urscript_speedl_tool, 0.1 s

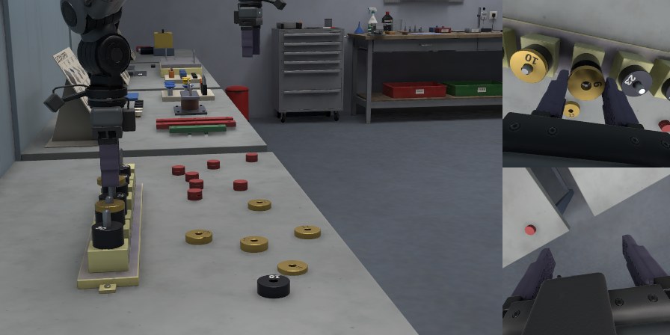R -1 143 2086, 0 100 0, 20 0 98, 94. L -245 293 1224, 0 100 0, -14 0 99, 47. Base. Camera 415, 0 22 97, 100 1 0

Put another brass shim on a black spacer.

speedl(in_tool([0.000, 0.000, 0.000, 0.00, 0.00, 0.00]), a=5) # right
rq_move(0) # right
speedl(in_tool([0.002, -0.005, 0.044, 0.00, 0.00, 0.00]), a=5) # left
rq_move(155) # left
set_base([0.000, 0.000, 0.00])
